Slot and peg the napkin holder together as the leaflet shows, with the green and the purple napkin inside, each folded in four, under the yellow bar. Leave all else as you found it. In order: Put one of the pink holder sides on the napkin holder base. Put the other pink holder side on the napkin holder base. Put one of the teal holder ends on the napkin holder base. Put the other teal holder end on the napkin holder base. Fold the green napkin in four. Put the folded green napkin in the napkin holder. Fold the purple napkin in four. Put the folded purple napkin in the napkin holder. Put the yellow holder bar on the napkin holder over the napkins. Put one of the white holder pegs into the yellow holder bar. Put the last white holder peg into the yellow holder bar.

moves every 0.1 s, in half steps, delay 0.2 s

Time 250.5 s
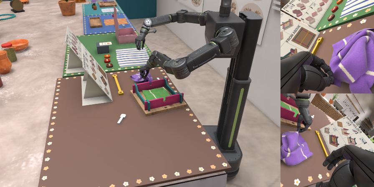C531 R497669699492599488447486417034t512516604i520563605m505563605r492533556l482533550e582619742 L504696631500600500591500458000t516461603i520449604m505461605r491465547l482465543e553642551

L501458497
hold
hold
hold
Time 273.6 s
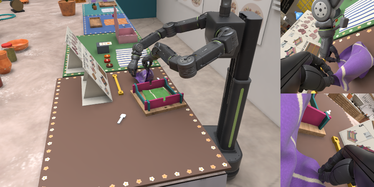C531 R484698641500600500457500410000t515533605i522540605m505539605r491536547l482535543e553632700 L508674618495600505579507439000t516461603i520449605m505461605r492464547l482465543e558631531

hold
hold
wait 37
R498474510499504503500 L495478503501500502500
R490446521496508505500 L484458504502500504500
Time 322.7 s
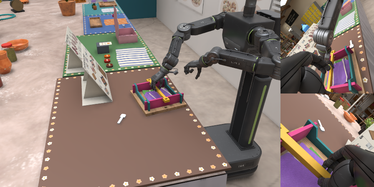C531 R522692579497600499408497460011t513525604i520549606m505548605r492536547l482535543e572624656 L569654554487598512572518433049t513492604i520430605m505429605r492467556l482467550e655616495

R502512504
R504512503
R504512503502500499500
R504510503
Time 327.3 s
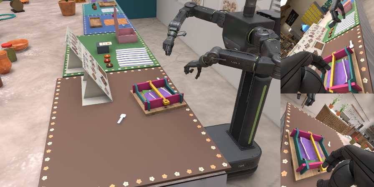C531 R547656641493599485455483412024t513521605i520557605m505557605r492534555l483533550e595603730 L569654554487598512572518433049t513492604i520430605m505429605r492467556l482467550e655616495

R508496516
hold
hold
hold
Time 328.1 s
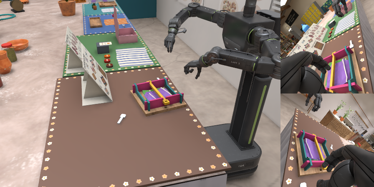C531 R549655647493598484460483410027t513520605i520559605m505559605r492534555l483533550e602605736 L569654554487598512572518433049t513492604i520430605m505429605r492467556l482467550e655616495

R471564492506540495500
R470566491506542495500
R469566492504542495500e459512465
R469566492505542497500e461520464 Le498498501
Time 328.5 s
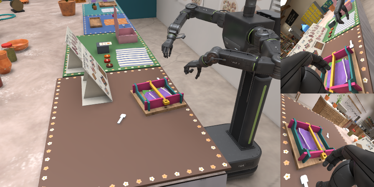C531 R544665646494599489441488420032t513517605i520561605m505561605r492534555l483533550e598606733 L569654554487598512572518433049t513492604i520430605m505429605r492467556l482467550e655616495

R468568494505542497500
R469568493506542495500
R467568492506542495500
R469568492506542495500
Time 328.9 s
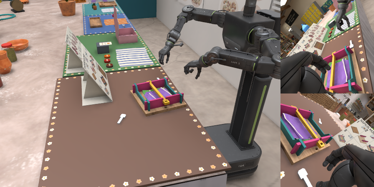C531 R538679645496600494421493439032t513517605i520561605m505561605r492534555l483533550e590611726 L569654554487598512572518433049t513492604i520430605m505429605r492467556l482467550e655616495

R471570492507540496500
R474572493505536497500
R480568497504528498500e476540458
R487564498502518499500e482534466
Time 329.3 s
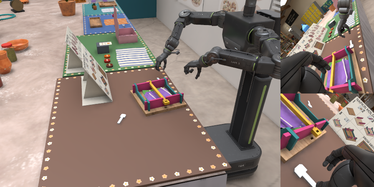C531 R533690644499600498410498457032t513517605i520561605m505561605r492534555l483533550e585616720 L569654554487598512572518433049t513492604i520430605m505429605r492467556l482467550e655616495

R494558501502510499500e489530474
R500550500e492526480
R503534501
hold
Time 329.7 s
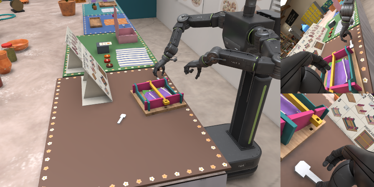C531 R530701643500600499406500467032t513517605i520561605m505561605r492534555l483533550e582623714 L569654554487598512572518433049t513492604i520430605m505429605r492467556l482467550e655616495

hold
hold
R501498502
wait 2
R500498500
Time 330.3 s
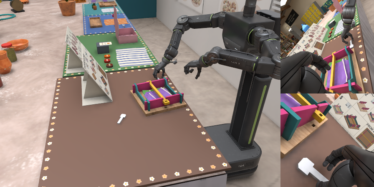C531 R530704643500600499406499467032t513517605i520561605m505561605r492534555l483533550e581625712 L569654554487598512572518433049t513492604i520430605m505429605r492467556l482467550e655616495

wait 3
Rt500503500i500498500m500497500
R501504502t500505499i500499500m500499499
R501508502t501511498i499497500m500496499r500500499l500500499
R501512502501502502500t500501500i500501500m501500500r500500501l499500500
R500512500t500505499i500498500m500497500r500500499l500500499
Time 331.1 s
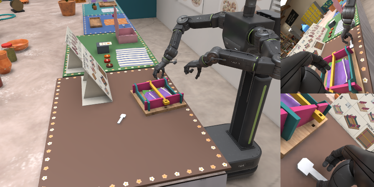C531 R530705643500600499406499467025t513522604i520560605m505559604r492534555l483533550e581625712 L569654554487598512572518433049t513492604i520430605m505429605r492467556l482467550e655616495

R502514499t499495501i500499500m500500501r500500501l500500501
R502514499
R503514501
R501512502t500498500
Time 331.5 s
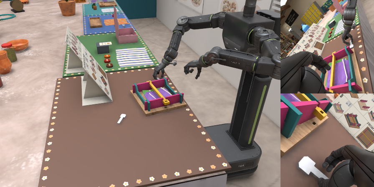C531 R530707643499600500405499468023t513523604i520559605m505558605r492534555l482533550e581626711 L569654554487598512572518433049t513492604i520430605m505429605r492467556l482467550e655616495

R501512502
R503510501
R503498501
hold
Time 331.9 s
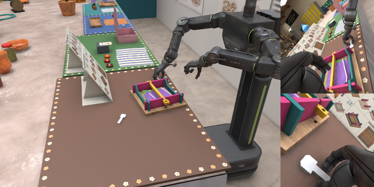C531 R530709643499600500405499468026t512520604i520558605m505558605r492534556l482533550e581628711 L570654554487598512572518433049t513492604i520430605m505429605r492467556l482467550e655616495

Rt501500501
hold
hold
Rt501500500
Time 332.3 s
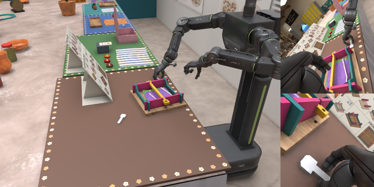C531 R530708643499600500405499468026t512520605i520558605m505558605r492534556l482533550e581628711 L569654554487598512572518433049t513492604i520430605m505429605r492467556l482467550e655616495

Rt501506500i500496501m500495500
Rt500506500
Rt500506500i500495500m500494500
Rt500506500i500493500m500494500
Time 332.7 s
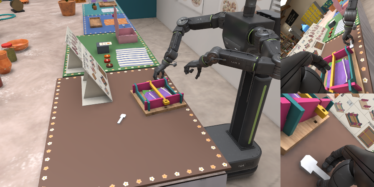C531 R530708643499600500405499468022t513522605i520557606m505556606r492534556l482533550e581628711 L569654554487598512572518433049t513492604i520430605m505429605r492467556l482467550e655616495

Rt500506500i500493500m500494500
Rt500507500i500494500m500494500
Rt500504499i500497499m500498499
Rt501511496i499495498m500496497r500500499l500500499
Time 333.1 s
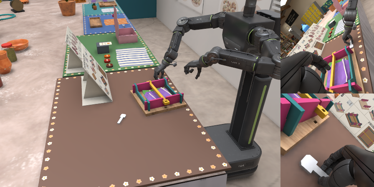C531 R530708643499600500405499468011t513526606i520550606m505550606r492534556l482533550e581628711 L569654554487598512572518433049t513492604i520430605m505429605r492467556l482467550e655616495

Rt501518493i499492497m499493496r500500497l500500498
Rt502522491i498490496m499491495l501500498
Rt502520492l501500498
Rr500500498l501501498
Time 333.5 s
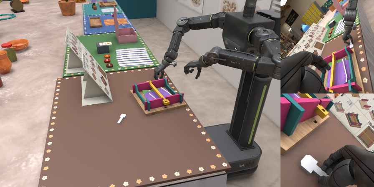C531 R530708643499600500405499468009t513528605i520550606m505550605r492534554l482533549e581628711 L569654554487598512572518433049t513492604i520430605m505429605r492467556l482467550e655616495

Rm500491496r500500498
Rr500500498l500500498
Rr500500498l500500498
hold
Rr499500498l500500498
hold
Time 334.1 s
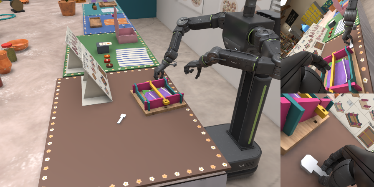C531 R530708643499600500405499468009t513528605i520549606m505550605r492534550l482533545e581628711 L569654554487598512572518433049t513492604i520430605m505429605r492467556l482467550e655616495

R503500501
Rt502519493r500501499l500501499
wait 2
R503476501 L494492514505504506500t500494500i500505500m500505500
R502452499r500501499l500501499 L484486531508510512500
R502426495493500499500 L476478549515518519500i500505500m500505500
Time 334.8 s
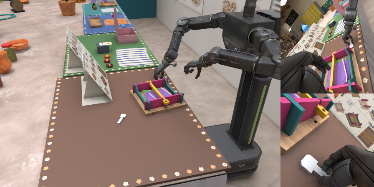C531 R530708643499600500405499468009t513528605i520549606m505550605r492534548l482534543e581628711 L569654554486598513572519433047t513491604i520431605m505430605r492467556l482467550e655616495

R502412487487502496500e504456521 L468474560518522522500t500496500i500505500m500505500
R502398478476504492500e508456525 L464472566520524526500t500496500i500505500m500505500
R504392469468504490500e510458524 L462472569523524526500t500496500m500504500
R504398464460504489500e512468523 L462472569524524528500t500495499i500503499m500503499r500500499
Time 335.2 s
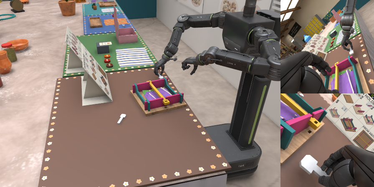C531 R530694641501600493405498469009t513528605i520549606m505550605r492535547l482535543e582621715 L563650564477594524560534428034t513485604i520438605m505437605r492467556l482467550e649619496

R505414461458506488500e508474516 L462472569524524528500t500499500i500501500m500501500
R507430461458506488500e506486511 L462472569522524529500
R507442461458506488500 L460472570522524529500
R507454461456506489500 L460472570522524529500
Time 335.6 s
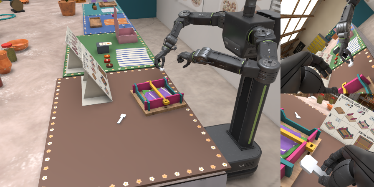C531 R531679634506596472404498472009t513528605i520549606m505550605r492535547l482535543e584617718 L557646575468586539544550426029t513481604i520440605m505440605r492467555l482467550e643623499

R506460459456506489500 L458476571523524526500r500500501e440556549
R506466459456506489500 L456496575519520524500
R505470461458504488500 L453518579516516519500
R506476468465504489500 L461534568
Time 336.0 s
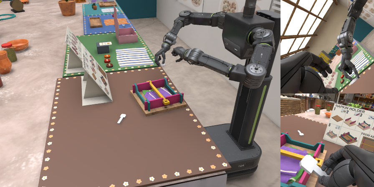C531 R532670626511585448403498476009t513528605i520549606m505550605r492535547l482535543e585617720 L549641588462574555524565428030t513482604i520440605m505439605r492467555l482467550e633632505

R505480475473504491500 L470536551505504506500
R506488486484502495500 L485524528
L496512513
hold
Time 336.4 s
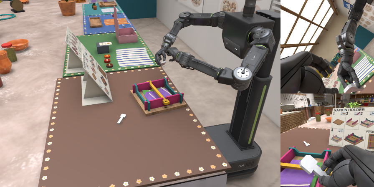C531 R532666620514572432402500479009t513528605i520549606m505550605r492535547l482535543e585619720 L542646599461568561515571431030t513482604i520440605m505439605r492467556l482467550e623641516

hold
hold
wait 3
R504498498
hold
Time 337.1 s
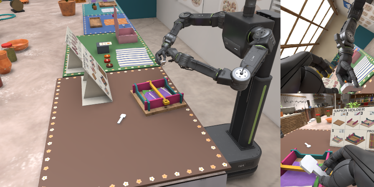C531 R533666620515571431402500479009t513528605i520549606m505550605r492535547l482535543e585620720 L542647600460568561515571431030t513482604i520440605m505439605r492467556l482467550e623643517

hold
R502500499
hold
L503502501t500498500i500502500m500502500
L495514512501498497500t500496499m500502499r500500499
L486528525503498496500t500498500i500501500m500502500
L480538535503498496500t500496499i500502499m500502499
L478538536503498496500t500500501i500499500m500500501
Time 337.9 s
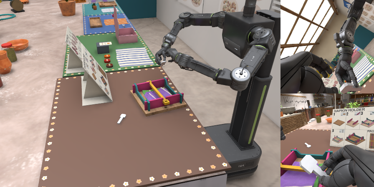C531 R532666620515571431402500479009t513528605i520549606m505550605r492535547l482535543e585620719 L540649602461568562516571432025t513480604i520442605m505441605r492467555l482467550e621644519

L481536533i500499500
L485530528
L488526524500498500500
L490522521e487508523
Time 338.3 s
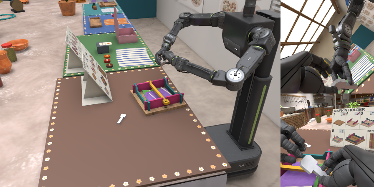C531 R532666620515571431402500479009t513528605i520549606m505550605r492535547l482535543e585620719 L537655607462568562518572433025t513480605i520441605m505441606r492467555l482467550e619647524

L494516514r500500501e489502514
hold
hold
hold
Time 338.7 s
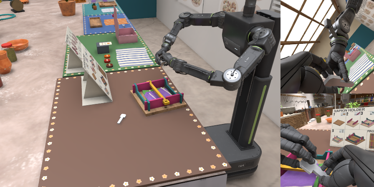C531 R532666620515571431402500479009t513528605i520549606m505550605r492535547l482535543e585620719 L535659611461568562519572433026t513480605i520441605m505441606r492467555l482467550e617649528

hold
Lt500493499i500504500m500506499
hold
Li500504500m500506499
Lt500496500i500505500m500505500
Lm500504500
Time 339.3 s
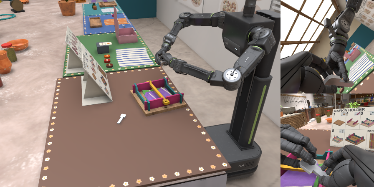C531 R532666620515571431402500479009t513528605i520549606m505550605r492535547l482535543e585620719 L535659611461568562519572433016t513474604i520444605m505446605r492467556l482467550e617649528

Lt500497500i500505500m500504500
Lt500496500i500505500m500505500
Lt500496500i500505500
Lt500501500i500505500m499500500
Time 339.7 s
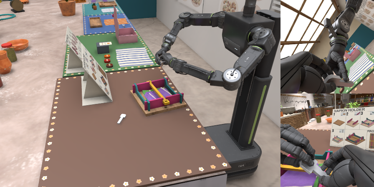C531 R532666620515571431402500479009t513528605i520549606m505550605r492535547l482535543e585620719 L535659611461568562519572433009t513471604i520449605m505451605r492467556l482467550e617649528

Li500505500m500499500
Lt500495498i499501499m500503499r500500499
Lt501488496i499503498m500506498r500500498l500500499
Lt502483494i498505497m499508496r500500497l501500498
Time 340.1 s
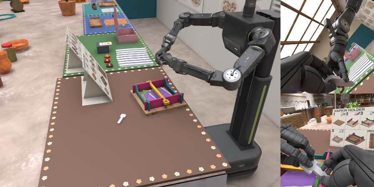C531 R532666620515571431402500479009t513528605i520549606m505550605r492535547l482535543e585620719 L535659611461568562519572433007t513472605i520454606m505452605r492467556l482467550e617649528

Lm499507497
Li499506498r500500497l501500498
Lm500507497l500500498
Lt501486495r500500498
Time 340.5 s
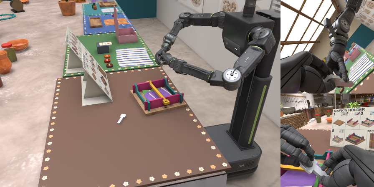C531 R532666620515571431402500479009t513528605i520550606m505550605r492535547l482535543e585620719 L535659611461568562519572433003t513469604i519453605m505453605r492467553l483467548e617649528

Li498507497r500500498l500500498
hold
Lr500500498l500499498
Rt501510497i499495498m500495498
Rt499500500i500499500m500499500
Rt500499500i500501500m500501500 Lr500499499l500499499
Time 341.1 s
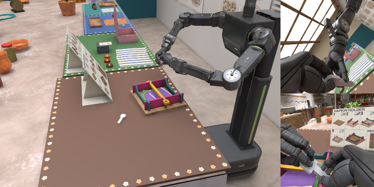C531 R532666620515571431402500479009t513528605i520550606m505550605r492535547l482535543e585620719 L535659611461568562519572433003t512469604i519453605m505453605r492467550l482467545e617649528

Rt500499500i500502500m500502500
Rt500499500i500502500m500503500
Rt500498500i500503500m500503500
Rt500492500i500508500m500508500r500499503l500499503 Lm499508496r500499499l500499499
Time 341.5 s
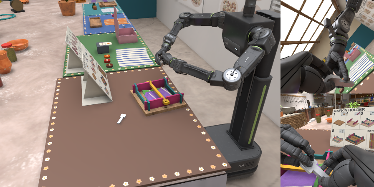C531 R532666620515571431402500479013t513526605i520552606m505552606r492535547l482535543e585620719 L535659611461568562519572433003t512469604i519453605m505453605r492466548l482465543e617649528

Ri500508500m500508500
Rr500498504l501498505
Rr500499505l500500503
Rr500500504 Lt501486496r499499499
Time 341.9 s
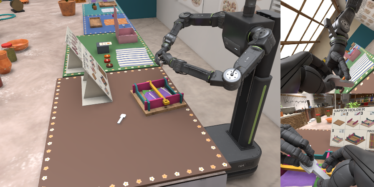C531 R532666620515571431402500479028t513519605i520559606m506559606r492534550l482534545e585620719 L535659611461568562519572433003t512469604i519453605m504454605r492465547l482465543e617649528

Rl500500501
Rr500500502l500500501
Rl501499502
Rr500500501l500500501
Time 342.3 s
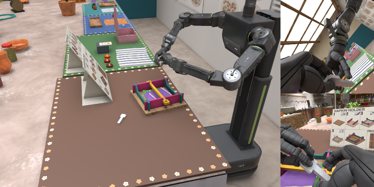C531 R532666620515571431402500479030t512518605i520561606m506561606r492534554l482534548e585620719 L535659611461568562519572433003t512469604i519453605m504454605r491464547l482464542e617649528

Rl501499501
R503498501
hold
R501486511
R497466529
R497452547503496505500
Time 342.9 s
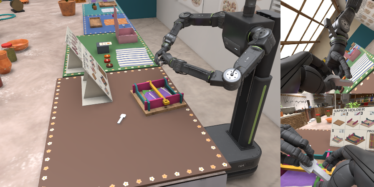C531 R532665620515571431402500479031t512518605i520561606m506561606r492534556l483533550e585619720 L535659611461568562519572433003t512469605i519453605m504454605r491464547l481464542e617649528

R504448555508486512500
R515458551514476518500 L502498487496500500500
R522472538518470522500 L502498465487498498500
R526486529520468526500 L501500436477496494500
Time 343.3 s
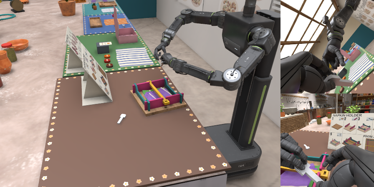C531 R532658629515574435404495473031t512518605i520561606m506561606r492534556l483533550e590613726 L535659610461569562519571432003t512469605i519453605m504454605r491464547l481464542e617649527

R529492521520466526500 L500500412469496492500
R529494521520466526500 L501500398463496490500
R529492521522466525500 L500500392459494490500e509428452
R530492523522466525500 L501502389458494488500e509426457
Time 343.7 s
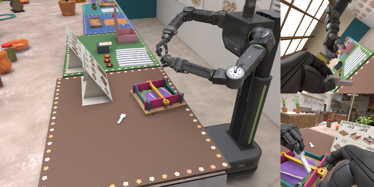C531 R536656634514583446411486456031t512518605i520561606m506561606r492534556l483533550e593611729 L535660599462577551522561424003t512469605i519453605m504454605r491464547l481464542e618643522

R532492522522466525500 L500502387458494488500
R530494523519466524500 L500502387458494488500t500486495i500506498r500499500
R531494520519466524500 L499502390458494488500
R530494523520466526500 L499504390458494488500
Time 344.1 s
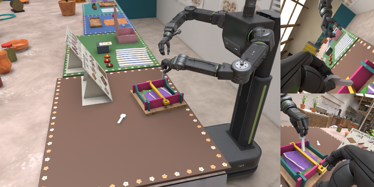C531 R541655638511591460425481437031t512518605i520561606m506561606r492534556l483533550e596610732 L534661579467590529528539412003t512469605i519453605m504454605r491464547l481464542e620631514

R530494523520466526500 L499508390458494488500
R530494523522466525500 L500518401460494489500
R530494523521468523500 L501532419466496491500e497480499
R528494519518470522500 L502544443477498494500e495494503
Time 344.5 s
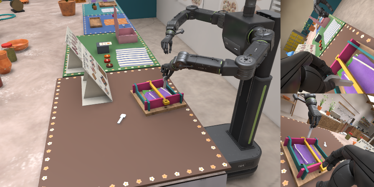C531 R545655643503596472443479421031t512518605i520561606m506561606r492534556l483533550e599610734 L534662559472596504533514407003t512469605i520453605m504454605r491464547l481464542e622624511

R523496518514476518500 L502552470
R517496511511482512500 L503544489
L502526499
L501510502498500501500
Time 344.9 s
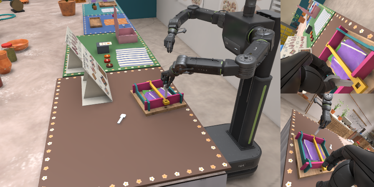C531 R549654646495598482460482410031t512518605i520561606m506561606r492534556l483533550e602610736 L534670549476597492535501406003t512469605i520453605m504454605r491464547l481464542e622622510

hold
L503498501
hold
hold
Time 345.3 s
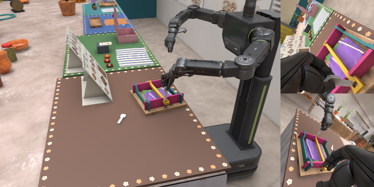C531 R550654647493598484462483409031t512518605i520561606m506561606r492534556l483533550e602609737 L534673549476597491535500406003t512469605i520453605m504454605r491464547l481464542e621624511

L506506499499498498500
L508512498496496497500
L506516499
L504516500
L503518501
